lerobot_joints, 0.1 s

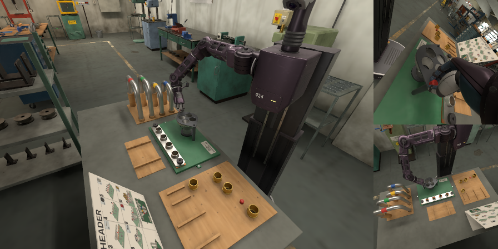R joints 79 107 -126 85 147 -55 -122, 180 -483 137, -1 0 -100, 45 89 0, 9, tips 13 27 104, 19 48 105, 6 50 106, -8 36 47, -18 35 43. Torso joints 761. Base. Camera 785 266 741, -53 -60 -60, -76 65 1
{"j1.pos": 79.1, "j2.pos": 107.3, "j3.pos": -126.2, "j4.pos": 85.2, "j5.pos": 146.5, "j6.pos": -55.4, "j7.pos": -121.8, "grip.pos": 12, "thumb_x.pos": 13.4, "thumb_y.pos": 26.7, "thumb_z.pos": 104.2, "index_x.pos": 19.2, "index_y.pos": 47.6, "index_z.pos": 105.1, "middle_x.pos": 5.6, "middle_y.pos": 49.8, "middle_z.pos": 105.7, "ring_x.pos": -8.1, "ring_y.pos": 36.4, "ring_z.pos": 47.0, "little_x.pos": -18.2, "little_y.pos": 34.7, "little_z.pos": 43.0, "t1.pos": 761.3, "forward.pos": 0.0, "left.pos": 0.0, "turn_left.pos": 0.0}

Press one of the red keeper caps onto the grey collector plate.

{"j1.pos": 80.1, "j2.pos": 106.3, "j3.pos": -128.8, "j4.pos": 83.9, "j5.pos": 148.2, "j6.pos": -54.9, "j7.pos": -123.6, "grip.pos": 0, "thumb_x.pos": 13.6, "thumb_y.pos": 37.7, "thumb_z.pos": 100.9, "index_x.pos": 18.4, "index_y.pos": 43.2, "index_z.pos": 103.6, "middle_x.pos": 4.7, "middle_y.pos": 43.2, "middle_z.pos": 103.0, "ring_x.pos": -8.3, "ring_y.pos": 35.6, "ring_z.pos": 47.5, "little_x.pos": -17.7, "little_y.pos": 34.3, "little_z.pos": 43.1, "t1.pos": 761.2, "forward.pos": 0.0, "left.pos": 0.0, "turn_left.pos": 0.0}
